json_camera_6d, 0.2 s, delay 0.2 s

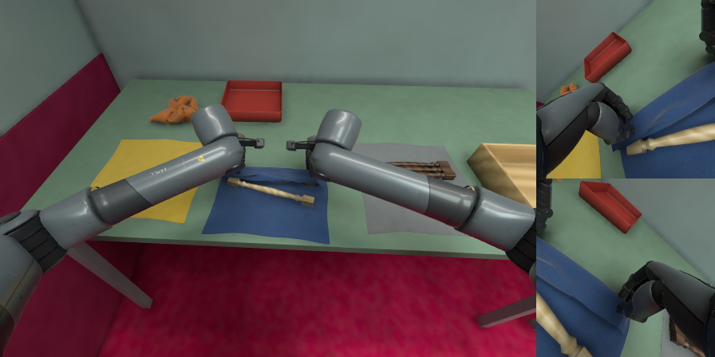R 122 -28 691, -1 71 71, 5 -70 71, 8, tips 17 35 124, 25 60 125, 6 59 124, -14 60 121. L -84 -36 697, 1 71 70, -4 70 -71, 8, tips 17 -34 124, 25 -59 124, 6 -59 124, -14 -59 121. Base. Head 0 49. Camera 536, 0 -66 -75
{"right": {"position": [0.122, -0.028, 0.691], "rotation": [-0.999, -0.039, 0.029, 0.048, -0.704, 0.708], "gripper": 0.008, "thumb": [0.017, 0.035, 0.124], "index": [0.025, 0.060, 0.125], "middle": [0.006, 0.059, 0.124], "ring": [-0.014, 0.060, 0.121]}, "left": {"position": [-0.084, -0.036, 0.697], "rotation": [0.999, 0.024, -0.032, -0.040, 0.701, -0.712], "gripper": 0.008, "thumb": [0.017, -0.034, 0.124], "index": [0.025, -0.059, 0.124], "middle": [0.006, -0.059, 0.124], "ring": [-0.014, -0.059, 0.121]}, "base": [0.000, 0.000, 0.000], "head": [0.002, 0.849]}

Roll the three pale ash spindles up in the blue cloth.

{"right": {"position": [0.122, -0.028, 0.690], "rotation": [-0.999, -0.039, 0.030, 0.048, -0.702, 0.710], "gripper": 0.011, "thumb": [0.017, 0.033, 0.123], "index": [0.024, 0.059, 0.125], "middle": [0.006, 0.062, 0.126], "ring": [-0.013, 0.060, 0.121]}, "left": {"position": [-0.084, -0.036, 0.697], "rotation": [0.999, 0.025, -0.032, -0.040, 0.698, -0.715], "gripper": 0.010, "thumb": [0.017, -0.034, 0.124], "index": [0.025, -0.061, 0.125], "middle": [0.006, -0.060, 0.125], "ring": [-0.014, -0.059, 0.121]}, "base": [0.000, 0.000, 0.000], "head": [0.003, 0.848]}
